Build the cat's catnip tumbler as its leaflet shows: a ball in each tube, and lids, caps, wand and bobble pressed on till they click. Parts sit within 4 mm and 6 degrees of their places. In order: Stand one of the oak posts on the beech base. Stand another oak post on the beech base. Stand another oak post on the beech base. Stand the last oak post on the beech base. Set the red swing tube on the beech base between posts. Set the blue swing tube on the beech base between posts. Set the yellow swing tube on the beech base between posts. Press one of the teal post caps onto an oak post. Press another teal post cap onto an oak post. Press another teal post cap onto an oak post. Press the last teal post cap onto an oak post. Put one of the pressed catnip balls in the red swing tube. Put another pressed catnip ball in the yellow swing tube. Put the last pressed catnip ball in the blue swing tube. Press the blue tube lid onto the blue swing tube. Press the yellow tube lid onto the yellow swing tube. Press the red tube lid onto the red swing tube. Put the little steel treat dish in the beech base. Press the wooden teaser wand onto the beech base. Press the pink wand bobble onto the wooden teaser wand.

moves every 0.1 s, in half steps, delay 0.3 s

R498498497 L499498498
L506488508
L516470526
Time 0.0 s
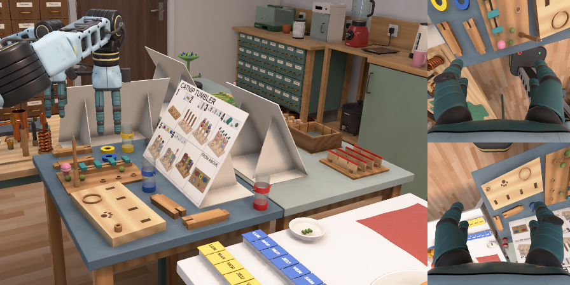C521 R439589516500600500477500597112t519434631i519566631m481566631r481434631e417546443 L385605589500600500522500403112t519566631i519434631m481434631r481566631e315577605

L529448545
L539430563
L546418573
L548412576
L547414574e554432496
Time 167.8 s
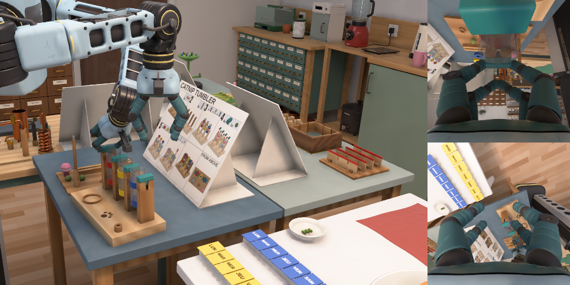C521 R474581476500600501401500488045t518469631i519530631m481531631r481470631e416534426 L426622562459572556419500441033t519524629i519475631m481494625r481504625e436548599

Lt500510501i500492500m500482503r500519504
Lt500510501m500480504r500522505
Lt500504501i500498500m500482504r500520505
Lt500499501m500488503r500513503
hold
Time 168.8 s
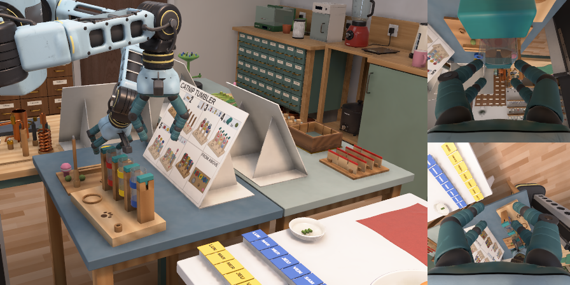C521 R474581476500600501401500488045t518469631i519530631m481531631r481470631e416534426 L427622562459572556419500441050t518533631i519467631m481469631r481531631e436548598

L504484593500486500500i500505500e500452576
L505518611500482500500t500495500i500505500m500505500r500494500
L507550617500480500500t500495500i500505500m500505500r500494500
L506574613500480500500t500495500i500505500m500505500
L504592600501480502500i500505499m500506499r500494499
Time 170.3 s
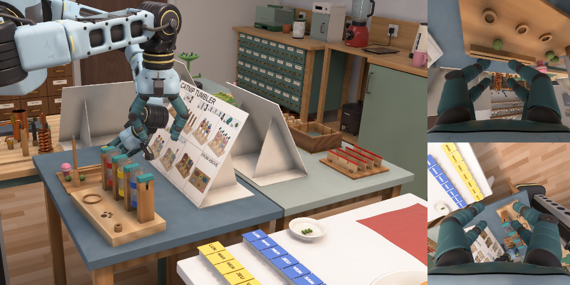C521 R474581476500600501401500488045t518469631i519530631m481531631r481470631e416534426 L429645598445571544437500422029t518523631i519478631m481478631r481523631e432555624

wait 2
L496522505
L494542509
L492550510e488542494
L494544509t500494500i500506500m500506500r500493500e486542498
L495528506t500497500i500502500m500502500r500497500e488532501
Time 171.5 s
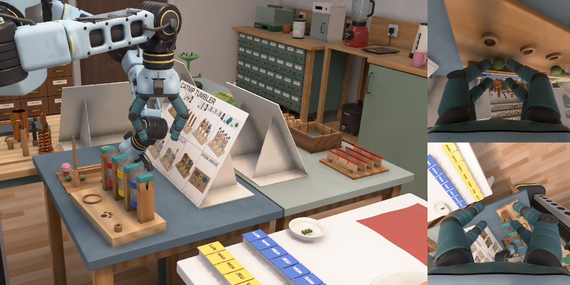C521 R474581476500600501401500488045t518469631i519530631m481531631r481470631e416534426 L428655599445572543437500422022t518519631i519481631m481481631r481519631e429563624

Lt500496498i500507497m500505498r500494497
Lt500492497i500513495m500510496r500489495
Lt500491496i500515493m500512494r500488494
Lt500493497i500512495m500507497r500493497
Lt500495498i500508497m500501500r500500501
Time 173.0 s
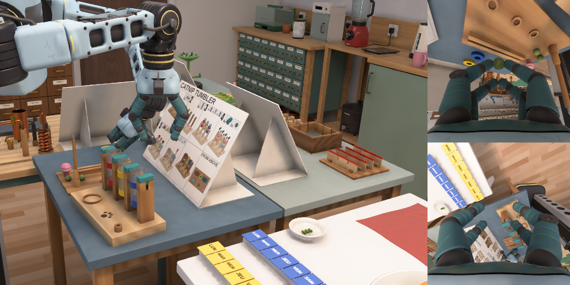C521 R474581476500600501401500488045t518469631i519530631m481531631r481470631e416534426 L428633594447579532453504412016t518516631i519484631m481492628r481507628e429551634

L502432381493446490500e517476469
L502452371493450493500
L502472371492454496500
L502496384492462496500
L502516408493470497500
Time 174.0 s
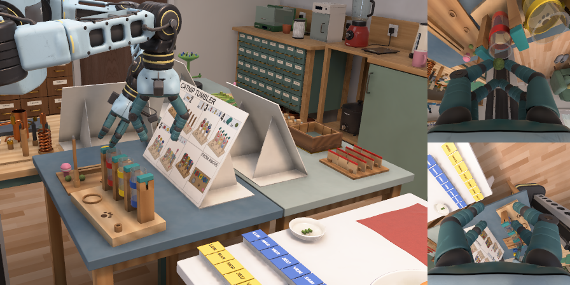C521 R474581476500600501401500488045t518469631i519530631m481531631r481470631e416534426 L430616552450586496509501400015t518515631i519484631m481493628r481506628e434544624

Lt500496499i500507498m500498501r500502501
hold
hold
L497500502t500498499i500504499
Lt500501500i500501500m500501500r500499500
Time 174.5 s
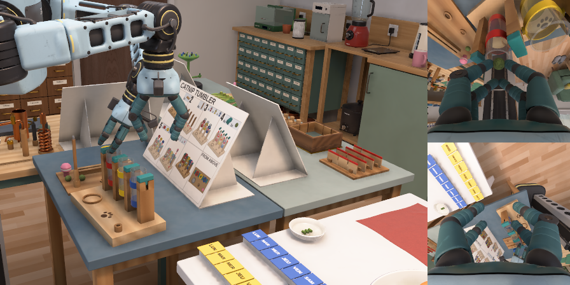C521 R474581476500600501401500488045t518469631i519530631m481531631r481470631e416534426 L430619552450586495511500401016t518516631i519484631m481492629r481507629e434546623

Lt500502500i500498500m500498500r500502500
Lt500504500i500496500m500496500r500504500
Lt500510500i500489500m500487501r500514501
Lm500486502r500515502
Lt500506500i500494500m500488502r500513502
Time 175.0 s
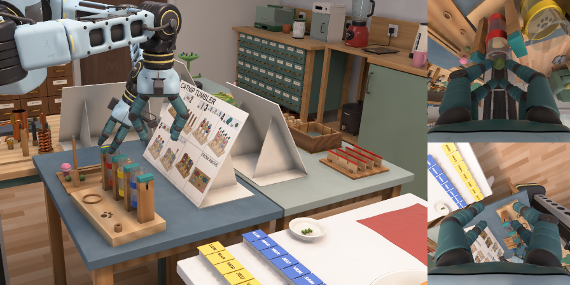C521 R474581476500600501401500488045t518469631i519530631m481531631r481470631e416534426 L430619552450586495511500401019t518518631i519483631m481491629r481508629e434546623

Lm500492501r500508501
hold
Lr500503500
hold
hold
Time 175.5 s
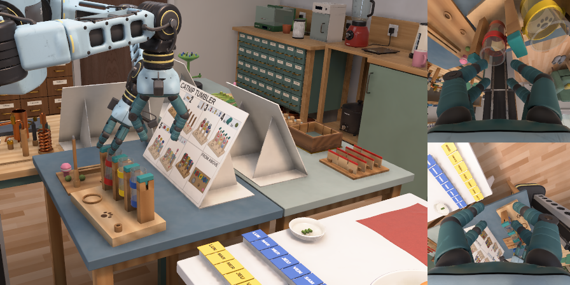C521 R474581476500600501401500488045t518469631i519530631m481531631r481470631e416534426 L430619552450586495511500401036t518527631i519474631m481476631r481524631e434546623

hold
hold
hold
hold
hold
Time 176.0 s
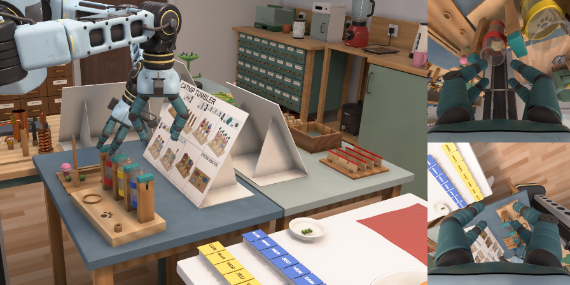C521 R474581476500600501401500488045t518469631i519530631m481531631r481470631e416534426 L430619552450586495511500401036t518527631i519474631m481475631r481526631e434546623

hold
hold
hold
hold
hold
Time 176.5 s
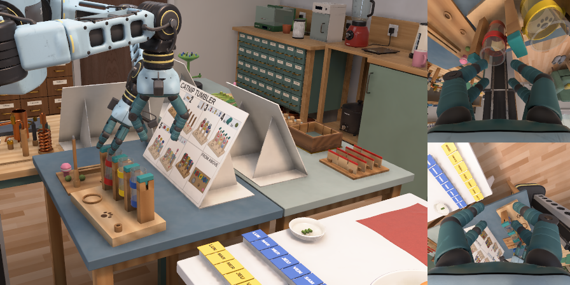C521 R474581476500600501401500488045t518469631i519530631m481531631r481470631e416534426 L430619552450586495511500401036t518527631i519474631m481475631r481526631e434546623

hold
hold
L499498498
L499496496
L500492493
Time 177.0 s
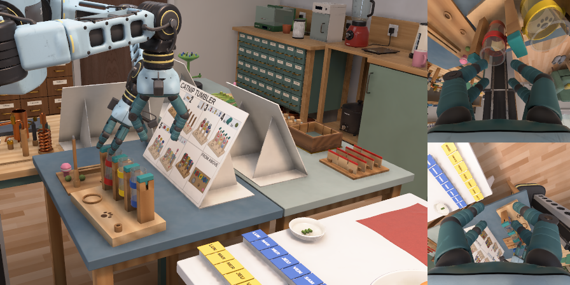C521 R474581476500600501401500488045t518469631i519530631m481531631r481470631e416534426 L430619552450586495511500401036t518527631i519474631m481475631r481526631e434546623

L501490492
L500486493
L499482496
L499476498
L497474500
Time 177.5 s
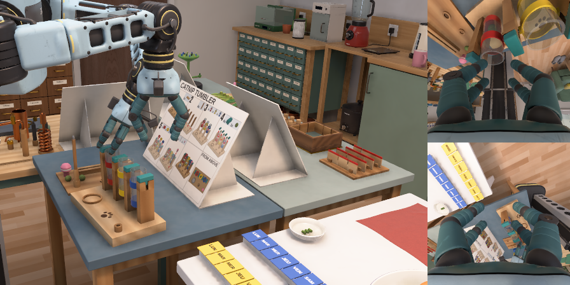C521 R474581476500600501401500488045t518469631i519530631m481531631r481470631e416534426 L430618550450586495511500401036t518527631i519474631m481475631r481526631e434546622

L497480502
hold
hold
hold
hold
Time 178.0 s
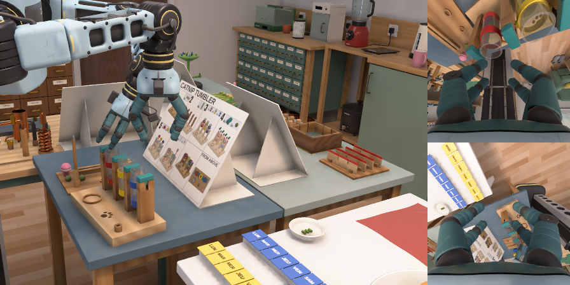C521 R474581476500600501401500488045t518469631i519530631m481531631r481470631e416534426 L430614550450587495511500401036t518527631i519474631m481475631r481526631e434544622

hold
hold
hold
hold
hold
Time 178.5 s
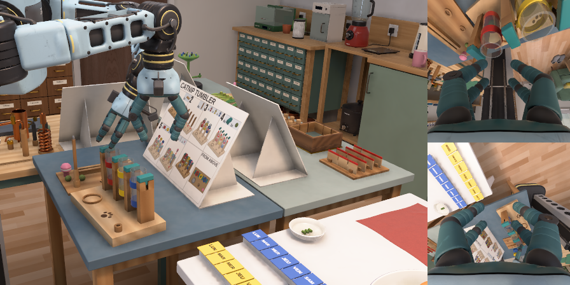C521 R474581476500600501401500488045t518469631i519530631m481531631r481470631e416534426 L431613550450586495511500401036t518527631i519474631m481475631r481526631e434544622

hold
hold
hold
hold
hold
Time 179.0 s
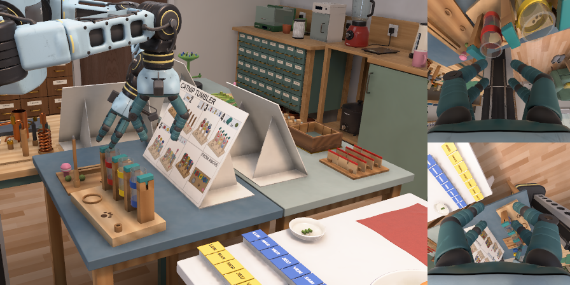C521 R474581476500600501401500488045t518469631i519530631m481531631r481470631e416534426 L431613550450586495511500401036t518527631i519474631m481475631r481526631e434544622

hold
hold
hold
hold
hold
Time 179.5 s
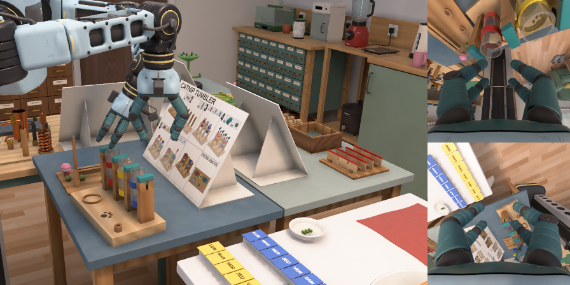C521 R474581476500600501401500488045t518469631i519530631m481531631r481470631e416534426 L431613550450586495511500401036t518527631i519474631m481475631r481526631e434544622

hold
hold
hold
L476504514t500503499i500496499m500496500r500504500
L454508528t500506499i500493499m500492500r500507500
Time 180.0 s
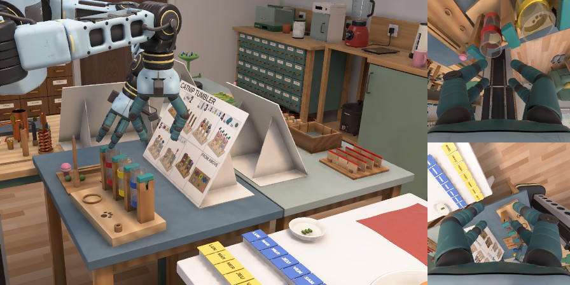C521 R474581476500600501401500488045t518469631i519530631m481531631r481470631e416534426 L431613550450586495511500401036t518527631i519474631m481475631r481526631e434544622

L438514536t500506500i500493500
L436520538
L454528528
L473536514i500499500
L489540505
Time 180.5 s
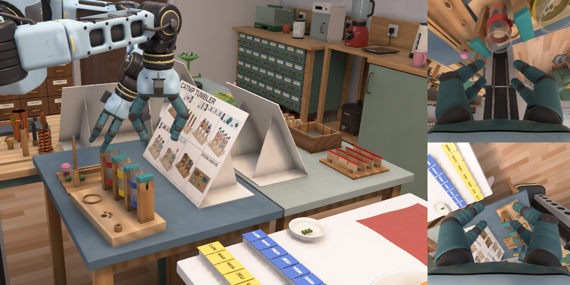C521 R474581476500600501401500488045t518469631i519530631m481531631r481470631e416534426 L424615554450587495511500401048t518532631i519468631m481468631r481531631e433544627

L496538501
L500526497
L502514496
L503504493
L503500493
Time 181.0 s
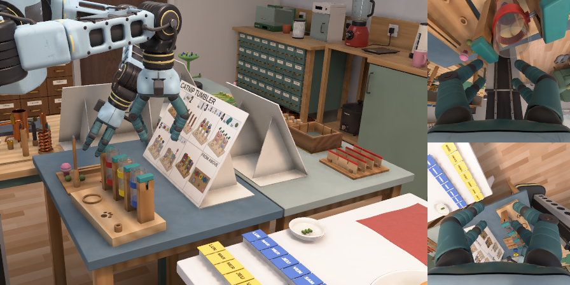C521 R474581476500600501401500488045t518469631i519530631m481531631r481470631e416534426 L420622556450586495511500401050t518533631i519467631m481467631r481532631e432547629

L503498493
L504498495
L502500496
L502500496
hold
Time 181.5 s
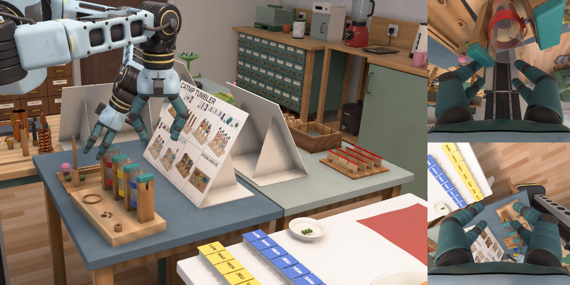C521 R474581476500600501401500488045t518469631i519530631m481531631r481470631e416534426 L421623554450586495511500401050t518533631i519467631m481467631r481533631e432548627

L500498497
hold
hold
L498500501
hold
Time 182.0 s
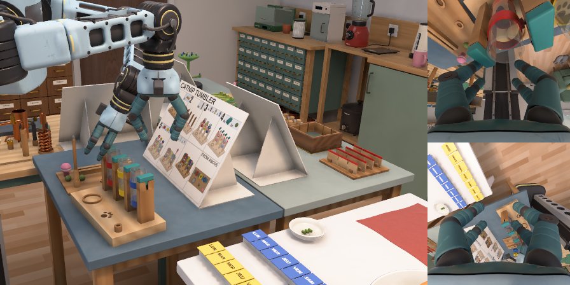C521 R474581476500600501401500488045t518469631i519530631m481531631r481470631e416534426 L421623553450586495511500401050t518533631i519467631m481467631r481533631e432549626

hold
R475512520500506500500t500504500i500496500m500495500r500504500 L493474505
R452524543500512500500 L488452511e500466517
R434536573500520500500t500504500i500496500r500504500 L488440525e495460531
R427542598500526500500t500504500i500496500m500495500r500504500 L492446545
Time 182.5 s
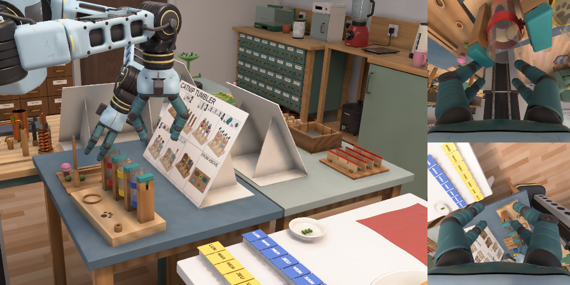C521 R474581476500600501401500488045t518469631i519530631m481531631r481470631e416534426 L421623553450586495511500401050t518533631i519467631m481467631r481533631e433549626

R428544617500530503500t500504500i500496500r500504500e553494526 L500456576
R432544626500534503500i500494499m500494499r500505499e573492542 L505468604
R434542629500538503500i500498500m500499500r500502500e585492555 L510480625
R438542631501540502500t500505499i500492498m500492498r500508498e593496569 L512486636
R438540631501542502500t500499501i500501501m500500501r500499501e597496586 L512490638
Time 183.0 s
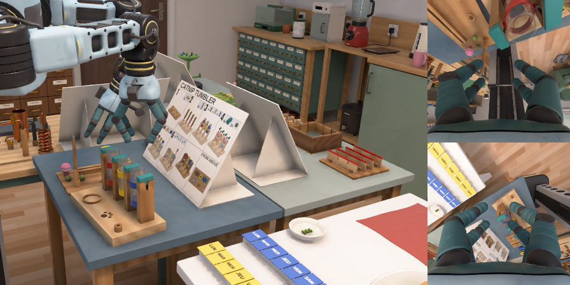C521 R462588490501600500400501502034t518475631i519525631m481524631r481475631e419535427 L420613559451587494511500401050t518533631i519467631m481467631r481533631e430542634

R439538633501544502500t500504499i500493498m500493498r500507498 L510492640
R439538633501544502500t500498501i500503501m500504501r500497501 L511496641
R439538633501546502500 L511496641
R439538633500546500500 L512498643
R439538633500546500500 L513498640
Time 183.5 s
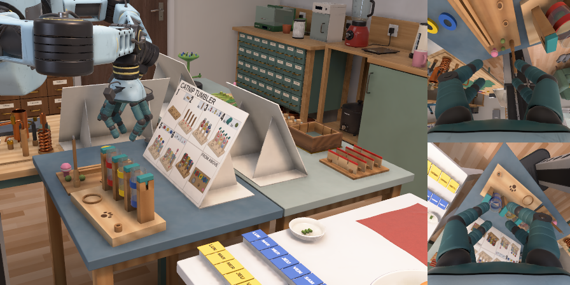C521 R449598520499600499406500533024t518479630i519519630m481519630r481481630e438534442 L423610589451587494511499401050t518533631i519467631m481467631r481533631e416538654

R438538631500544500500e547524650 L513496640e429492538
R435540631501544502500 L512496638
R433542628501542502500 L510494630
R431544624503542500500 L509494618
R429548621502540499500 L507496593
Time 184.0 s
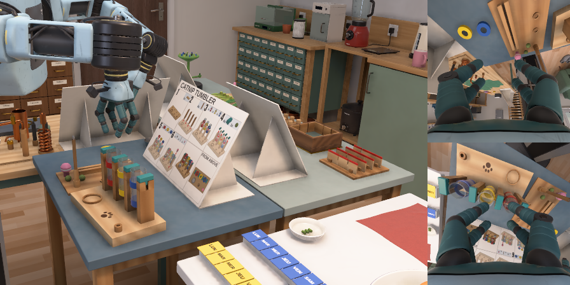C521 R437606547498600498421500561029t518477631i519522631m481523631r481478631e454538471 L427609618450587493511499401050t518533631i519467631m481467631r481533631e399537666

R427556615502538499500 L505496567
R425566606502534499500 L503496539
R423580593503530500500
R426598572503522500500e451558591
R430612547503514500500e452558571
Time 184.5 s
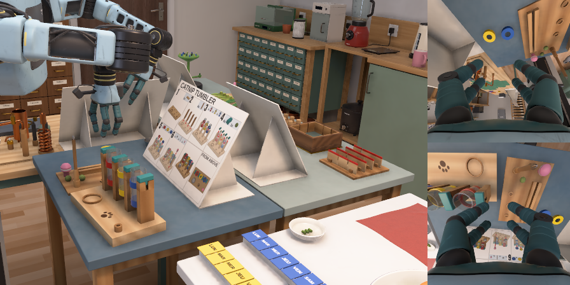C521 R423616572497600497441501581030t518477631i519523631m481523631r481478631e454546502 L429609639450586494511499401050t518533631i519467631m481467631r481533631e389537670

R442616519
R456612497e465568517 L498500497
R471592486e472568495
R481568484e480554489
R490540485e489532491
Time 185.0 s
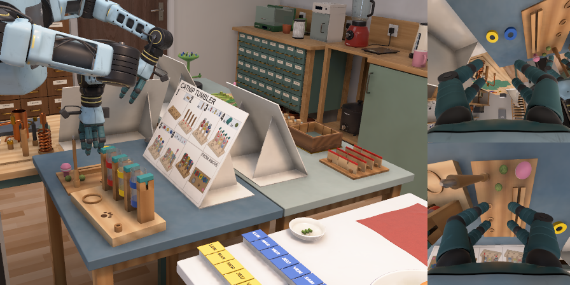C521 R409638584496600497452501588030t518477631i519523631m481523631r481478631e445558520 L429609641450586494511500401050t518533631i519467631m481467631r481533631e389537670

R494520492
hold
hold
hold
hold
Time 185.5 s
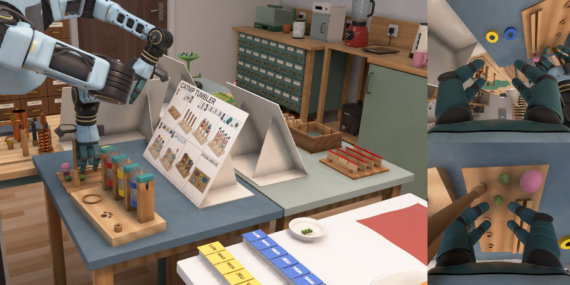C521 R406649582496600498452500588030t518477631i519523631m481523631r481478631e441567519 L429609640450586495511500401050t518533631i519467631m481467631r481533631e389537670

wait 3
R501500494 L499498496
hold
hold
L499498496
hold
hold
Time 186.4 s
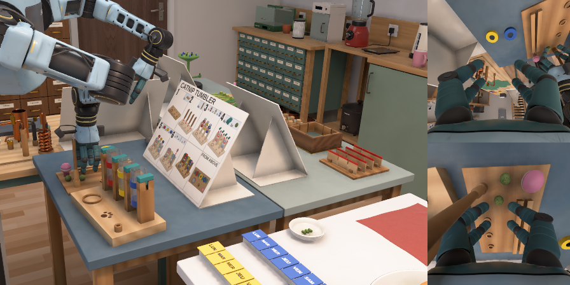C521 R407649581497600498452500588030t518477631i519523631m481523631r481478631e441567519 L429609640450586495511500401050t518533631i519467631m481467631r481533631e389537670

hold
R499520498500502497500
R502540499
R500548500
R500542500502500499500t500506500i500495500m500494500r500505500e483530497
R499526498t500503500i500499500m500498500r500501500
Rt500505498i500493498m500493498r500507498 L498498497
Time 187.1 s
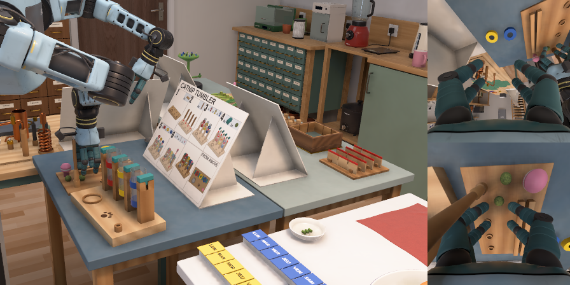C521 R407652581497600498453500588030t518477631i519523631m481523631r481478631e440569519 L429609640450586495511500401050t518533631i519467631m481467631r481533631e389536670

Rt500505500i500496500m500495500r500504500
hold
R499500498i500497501r500502501
Rt500498500i500502501m500496501r500503501
Ri500502500r500504500
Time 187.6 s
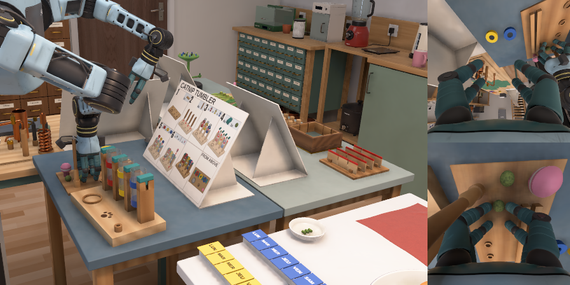C521 R407657582498600499453500588019t518482630i519518630m481518630r481482630e438573518 L429608640450586495511500401050t518533631i519467631m481467631r481533631e389537670

Rt500502499i500498499m500499499r500500499
Rt500507498i500491497m500494497r500505498
Rt500511497i500486495m500489495r500510496
Rt500511496i500484494m500488494r500512495
Rm500491496
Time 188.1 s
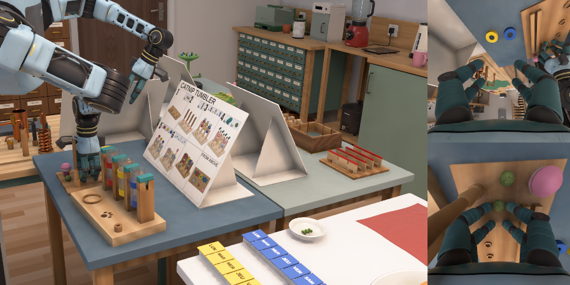C521 R407657582498600499453500588020t518482631i519519631m481514631r481486631e438573519 L429609640450586495511500401050t518533631i519467631m481467631r481533631e389537670

hold
R497494500i500484494r500505498
R495474511
R494446526501496502500
R494416541505482504500
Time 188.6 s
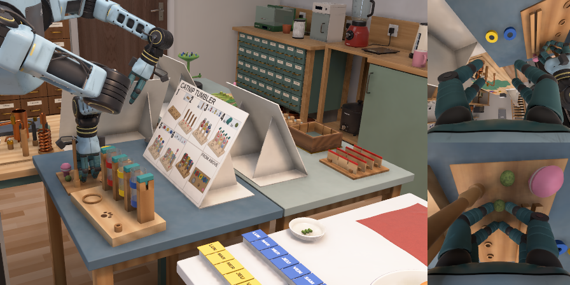C521 R407658582498600499453500588015t518486630i519517631m481506627r481493628e438573518 L429609640450586495511500401050t518533631i519467631m481467631r481533631e389537670

R497394548511464505500
R506378537516448506500
R520372518520438508500
R534378489522432507500
R545392463523430506500e557440421
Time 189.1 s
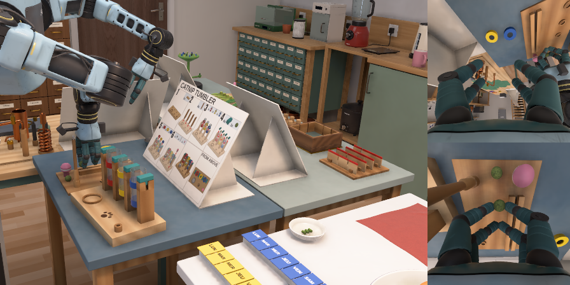C521 R406646588496600501446497584015t518486630i519517631m481506627r481493628e440568521 L429609640450586495511500401050t518533631i519467631m481467631r481533631e389537670

R552408442527428503500
R557422428528428502500
R557434418529428499500
R557444411528428498500
R557452407529430497500
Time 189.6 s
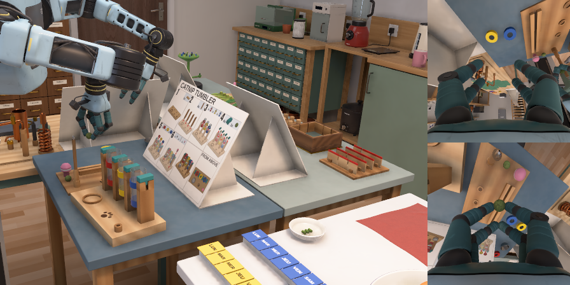C521 R413622586489598513414484549015t518486630i519517631m481506627r481493628e450556509 L429608640450586494511500401050t518533631i519467631m481467631r481533631e389536670

R559460403531430495500
R559466395533432491500
R561474389535432490500
R561486381534434489500
R561502381534438489500
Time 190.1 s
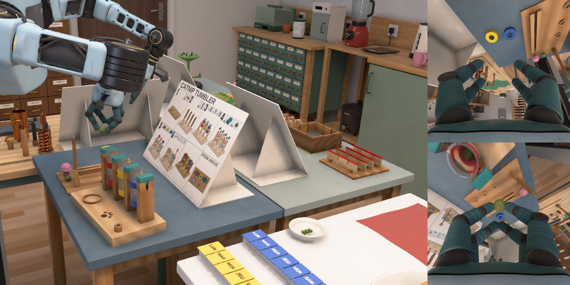C521 R425610569480594526402480497015t518486630i519517631m481506627r481493628e454550480 L429609640450586494511500401050t518533631i519467631m481467631r481533631e389536670

R554528396529448489500
R549548419525458490500
R532556451514472492500e471516466
R517550476e489512488
R506534491e500508503
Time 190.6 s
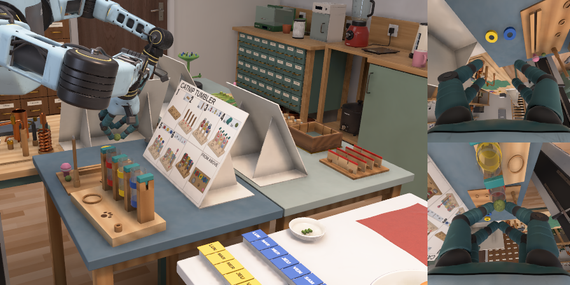C521 R438608546473588538413494451015t518486630i519517631m481506627r481493628e443550450 L429608640450586494511500401050t518533631i519467631m481467631r481533631e389536670

Re500504500
hold
hold
hold
hold
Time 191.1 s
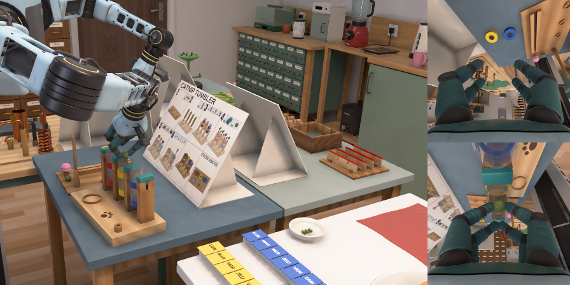C521 R442617540470587540420500441015t518486630i519517631m481506627r481493628e440552446 L429608640450586495511500401050t518533631i519467631m481467631r481533631e389537670

Rt500507498i500488496m500496499r500504499
Rt500502500i500496499m500499500r500501500
Rt500499500i500501500m500501500r500499500
Rt500497500i500503500m500503500r500497500
Rt500495500i500505500m500505500r500495500
Rt500489500i500511500m500515502r500486502
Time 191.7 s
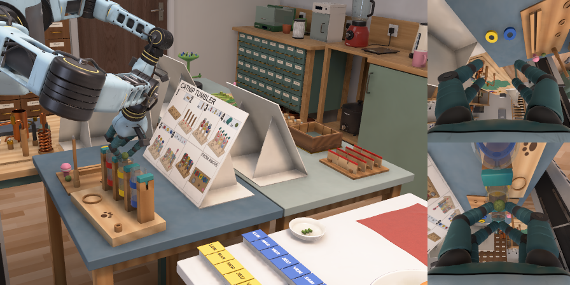C521 R442617540471587540419500441015t518485631i519517631m481506628r481493628e440552446 L429608640450586495511500401050t518533631i519467631m481467631r481533631e389537670

Rt500491500i500507500m500515502r500486502
Ri500504500m500513502r500488502
Rm500508502r500492501
Rm500505501
Rm500503501
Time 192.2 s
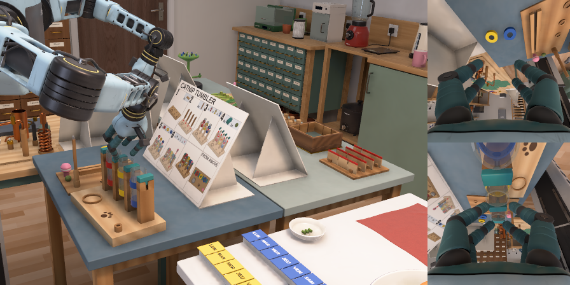C521 R442617540471587540419500441034t518476631i519526631m481517629r481482630e440552446 L429608640450586495511500401050t518533631i519467631m481467631r481533631e389537670

hold
hold
hold
hold
hold
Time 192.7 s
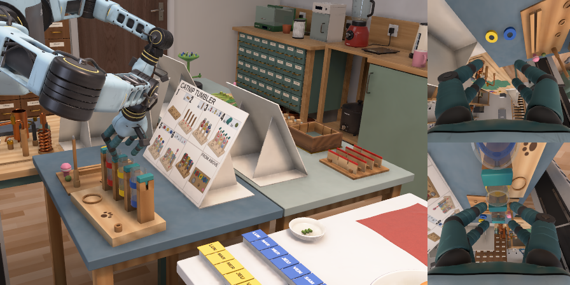C521 R442617540471587540419500441036t518474631i519526631m481525631r481475631e440552446 L429608640450586495511500401050t518533631i519467631m481467631r481533631e389537670

hold
hold
hold
R499476491500502500500 L485512472501486494500t500496500i500504500m500503500r500497500
R501458477497506500500 L473526444502470489500t500495500i500510500m500510500r500495500
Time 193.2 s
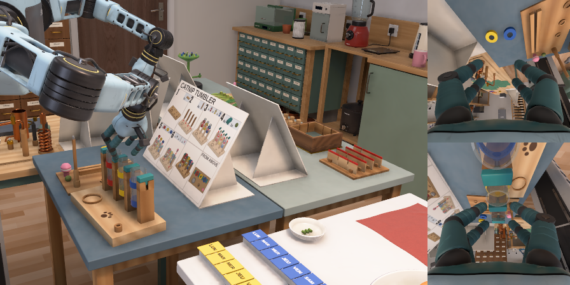C521 R442617540471587540419500441036t518474631i519526631m481526631r481475631e440552446 L429608640450586495511500401050t518533631i519467631m481467631r481533631e389537670

R508454445493510500500 L463536416500450483500t500495500i500505500
R513466415486514500500 L460540398498436480500t500495500i500505500m500505500r500495500
R520486389483518500500 L461538393495428479500t500495500i500504500m500504500r500495500
R522502375480522499500 L466536392492424481500t500495500r500495500
R523516369478524501500 L468534398488422486500t500498499i500503499m500503499r500497499
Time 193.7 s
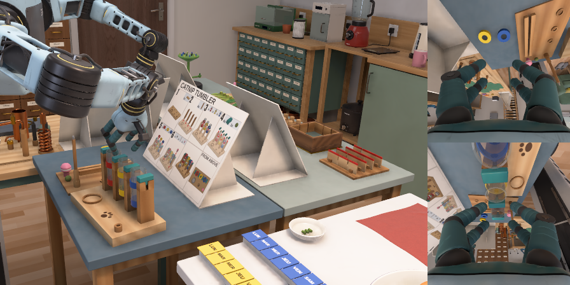C521 R443613538472587540418500442037t518474631i519526631m481526631r481474631e437550443 L427611635454588491520500402042t518529631i519472631m481471631r481530631e386538671

R525524368477526499500 L468534403483420490500t500494498i500509498m500509498r500492498
R523528369476526497500 L466532409478420493500t500499500i500501500m500500501r500499500
R523530369476528497500 L462532412475422496500t500500501m500499501r500500501
R523530369476526497500 L457532415473424500500m500496501
R523530369478526496500 L451534417470426502500
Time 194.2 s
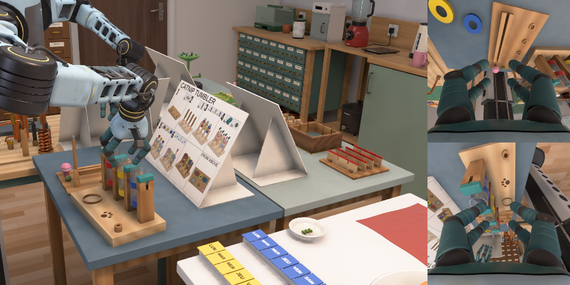C521 R448613512478592532410493457037t518474631i519526631m481526631r481474631e423545430 L420620611478592467569491428029t518523630i519478630m481478630r481523630e376541673

R521526377480522497500 L445538421465426505500
R520522389485518496500 L439540423461428508500
R515514414489514498500 L432542431461434510500
R510510437492510499500 L428544438460440513500
R505504462 L436538450465452512500
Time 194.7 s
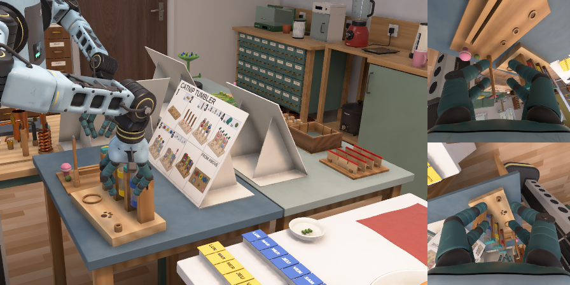C521 R453618488485596522404491474037t518474631i519526631m481526631r481474631e409542423 L413627595499585448594483471029t518523631i519478631m481477631r481523631e367544673

R503502480 L448530464472468510500
L459524473479478508500
R499500498 L465522478482486505500
L470522482485486506500
L471522483486486505500
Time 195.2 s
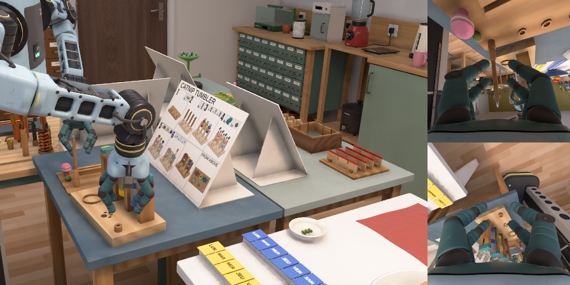C521 R456621473487598518402490483037t518474631i519526631m481526631r481474631e405541422 L401636582520571432598488517029t518523631i519477631m481477631r481523631e365549672

L472526488487486506500
L475534493487484506500
L482536495489486505500
L489526498492490503500
L494514499
